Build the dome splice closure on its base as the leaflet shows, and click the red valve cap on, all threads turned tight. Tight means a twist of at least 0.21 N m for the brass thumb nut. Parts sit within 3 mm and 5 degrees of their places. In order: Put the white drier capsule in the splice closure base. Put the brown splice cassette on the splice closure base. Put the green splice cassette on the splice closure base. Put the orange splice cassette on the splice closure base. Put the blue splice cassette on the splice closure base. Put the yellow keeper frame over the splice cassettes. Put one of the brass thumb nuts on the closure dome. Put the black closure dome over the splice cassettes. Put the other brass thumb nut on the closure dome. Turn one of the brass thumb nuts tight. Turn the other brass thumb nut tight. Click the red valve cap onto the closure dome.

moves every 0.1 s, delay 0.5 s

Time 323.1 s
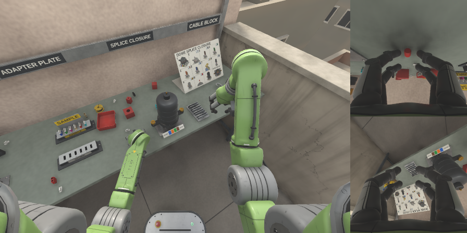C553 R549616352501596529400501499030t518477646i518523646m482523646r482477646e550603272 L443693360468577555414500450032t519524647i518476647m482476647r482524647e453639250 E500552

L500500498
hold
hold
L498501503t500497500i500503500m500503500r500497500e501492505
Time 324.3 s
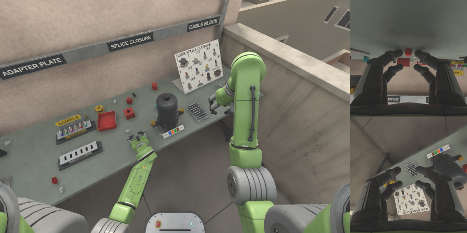C553 R549618352501596529400501499030t518477646i518523646m482523646r482477646e550604272 L443695361459556572413501450023t519519647i518480647m482480647r482520647e452642242 E500552

Lm500505500r500494500
Lm500505500r500494500
Lm500505500r500494500
Lm500505500
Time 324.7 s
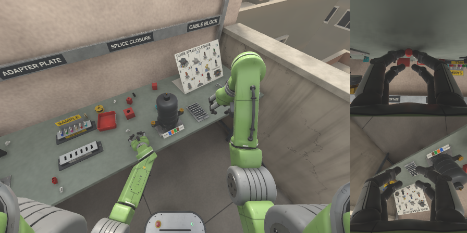C553 R549618352501596529400501499030t518477646i518523646m482523646r482477646e550604272 L443695361459556572413501450013t518514647i518485647m482486647r482514647e452642242 E500552

Lt500493498i500509497m500506497r500493497
Lt500488495i500516493m500513492r500487492
Lt500485493i500522490m500518489r500481489
hold
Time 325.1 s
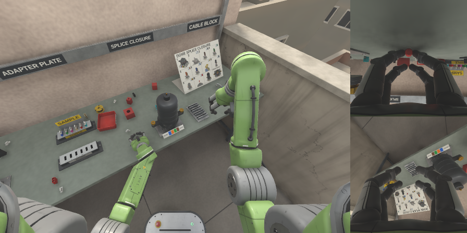C553 R549618352501596529400501499030t518477646i518523646m482523646r482477646e550604272 L443695361459556572413501450013t518514647i518485647m482491647r482508647e452642242 E500552

Lt500490496i500516494m500512495r500488494
L500498499t500489496i500518493m500514494r500486493
L500496499t500491496i500516494m500512495r500488494
L500490500t500492497i500514495m500510496r500490496
L500485500t500493497i500511496m500507497r500493497
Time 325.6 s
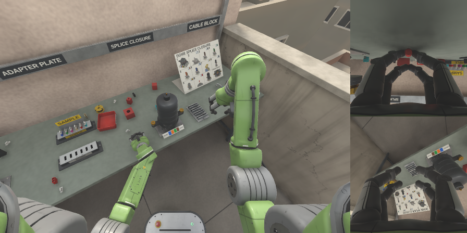C553 R549618352501596529400501499030t518477646i518523646m482523646r482477646e550604272 L443695361459556572413501450010t518512646i518486647m482494645r482505646e452642242 E500552

L499479499
L500477499
L500475499
L500475500
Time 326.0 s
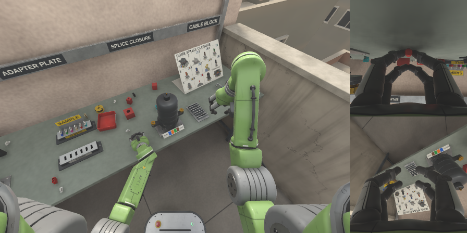C553 R549618352501596529400501499030t518477646i518523646m482523646r482477646e550604272 L443695360459556572413501450010t518513647i518486647m482494646r482505646e452642242 E500552

L500479499
L500484500
L499491499
hold
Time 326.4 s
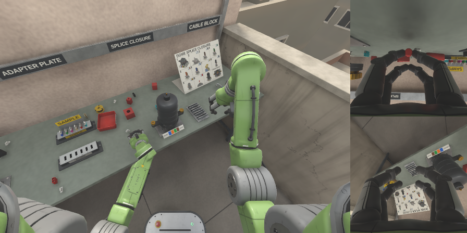C553 R549618352501596529400501499030t518477646i518523646m482523646r482477646e550604272 L443687360459556572413501450011t518513647i518486647m482494646r482505646e451641241 E500552

L500500499
hold
hold
hold
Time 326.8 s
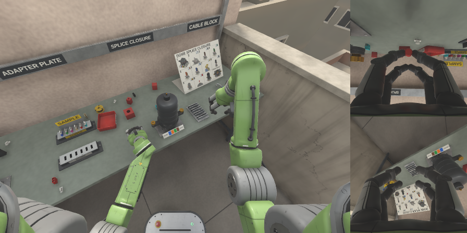C553 R549618352501596529400501499030t518477646i518523646m482523646r482477646e550604272 L443678361459556572413501450011t518513647i518486647m482494646r482505646e451640240 E500552

L502488503502496494500
L505476509504491487500
L508461516506486480500i500512495m500508496r500491496
L511450519506483474500i500511496m500507497r500492497
L513443521507482471500i500512495m500508496r500491496
